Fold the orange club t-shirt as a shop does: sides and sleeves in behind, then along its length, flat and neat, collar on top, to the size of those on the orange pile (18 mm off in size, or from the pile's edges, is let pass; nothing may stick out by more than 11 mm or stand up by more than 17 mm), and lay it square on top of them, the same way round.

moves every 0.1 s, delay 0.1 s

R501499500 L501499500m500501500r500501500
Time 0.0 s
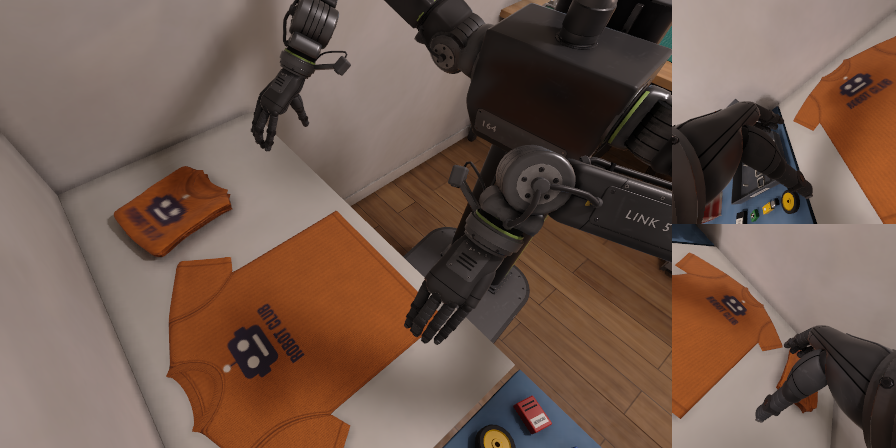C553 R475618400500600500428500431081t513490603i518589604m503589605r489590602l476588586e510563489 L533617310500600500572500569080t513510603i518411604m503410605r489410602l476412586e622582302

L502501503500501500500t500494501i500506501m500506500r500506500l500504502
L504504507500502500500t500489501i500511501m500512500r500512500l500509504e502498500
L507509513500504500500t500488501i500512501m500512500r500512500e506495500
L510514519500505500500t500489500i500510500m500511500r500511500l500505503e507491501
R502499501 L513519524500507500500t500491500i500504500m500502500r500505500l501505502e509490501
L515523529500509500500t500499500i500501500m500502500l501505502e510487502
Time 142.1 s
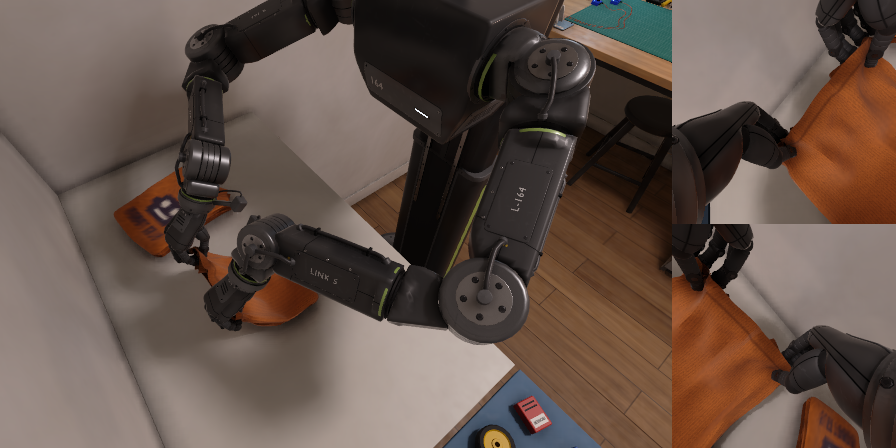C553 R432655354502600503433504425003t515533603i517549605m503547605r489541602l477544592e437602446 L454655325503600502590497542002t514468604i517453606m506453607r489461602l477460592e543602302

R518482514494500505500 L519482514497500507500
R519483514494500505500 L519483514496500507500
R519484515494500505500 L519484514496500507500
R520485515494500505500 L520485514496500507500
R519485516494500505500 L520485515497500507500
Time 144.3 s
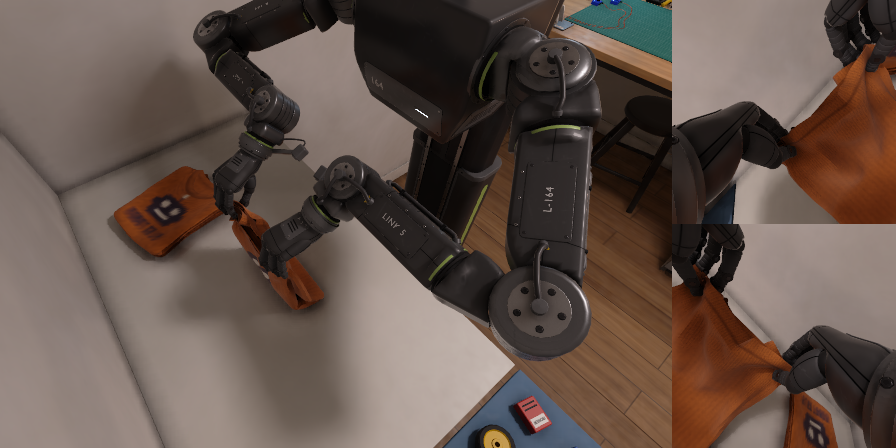C553 R452639369484597482435476428002t513533603i515549605m502547605r489541602l477543592e438603461 L474639339478597490588524541001t514467604i517453606m506453607r489461602l477460592e554598296

R501471500e500475499 L501472501e499473499
R501468500e500472499 L501468501e500471499
R501467500e499470499 L501467500e500470500
R501470501e500471500 L501470500e500471500
R501470501e500471500 L501470500e500471500
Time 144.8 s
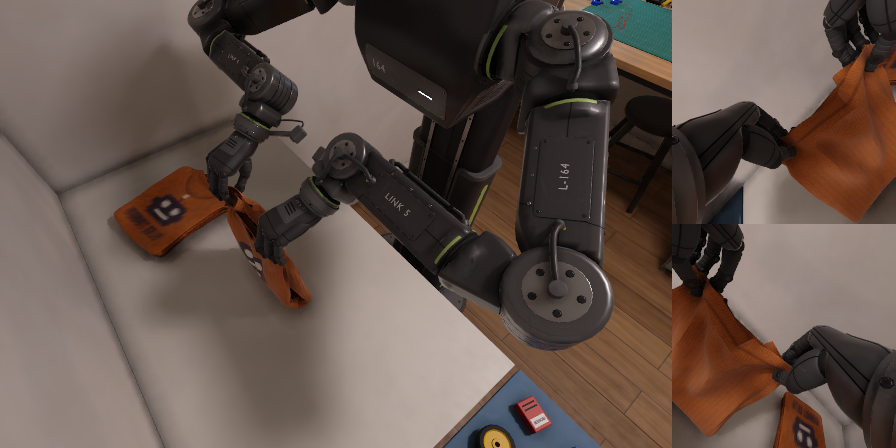C553 R452628368484597482435476428002t513533603i515549605m502547605r489541602l477543592e437594460 L474628339478597490588524541001t514467604i517453606m506453607r489461602l477460592e554588296

R501471501e500472500 L501471501e500471500
R501471501e500471500 L501471501e500471500
R501475501e501473500 L501475501e500473501
R501482501e501478500 L501482500e501479501
Le501488501
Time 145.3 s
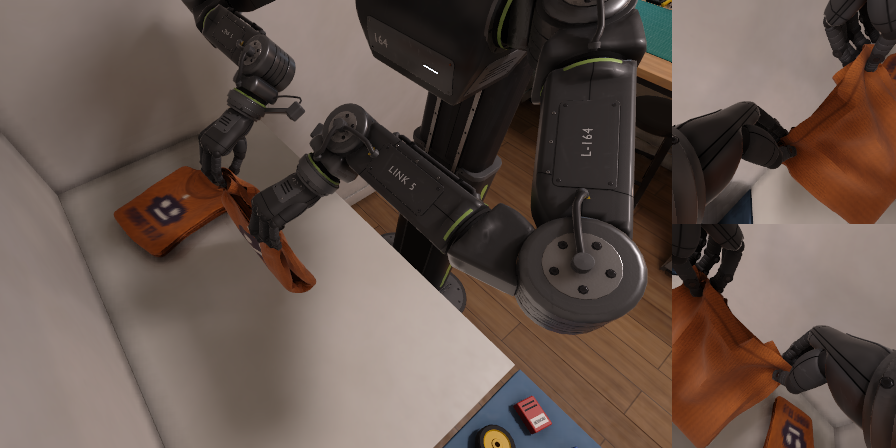C553 R452617369484597482435476428002t513533603i515549605m502547605r489541602l477543592e438582461 L474617339478597490588524541001t514467604i517453606m506453607r489461602l477460592e554577296

hold
hold
hold
hold
hold
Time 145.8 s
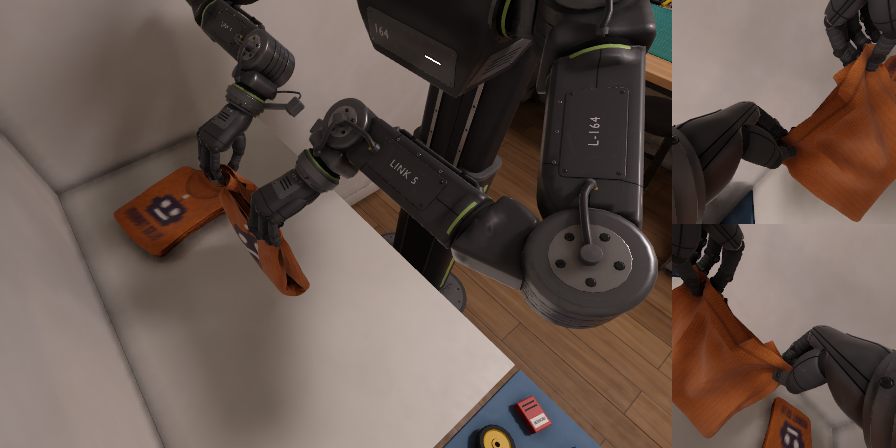C553 R452615368484597482435476428002t513533603i515549605m502547605r489541602l477543592e438579461 L473615339478597490588524541001t514467604i517453606m506453607r489461602l477460592e554574296

hold
hold
hold
hold
hold
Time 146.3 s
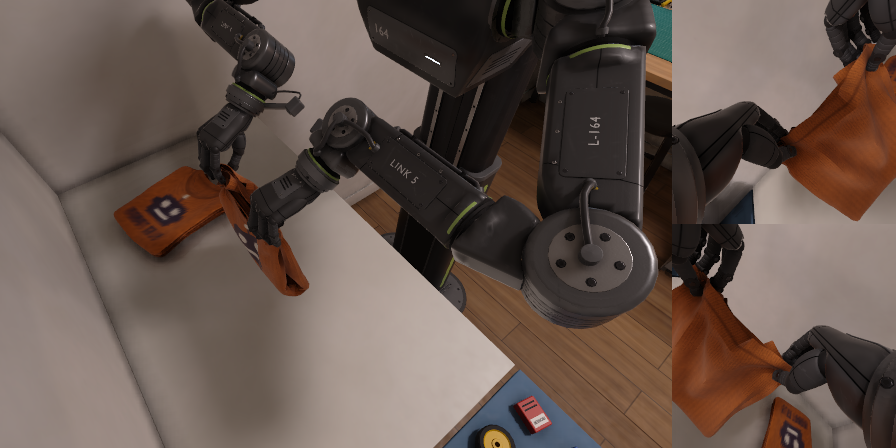C553 R452615369484597482435476428002t513533603i515549605m502547605r489541602l477543592e438579461 L474615339478597490588524541001t514467604i517453606m506453607r489461602l477460592e554574296

hold
hold
hold
hold
hold
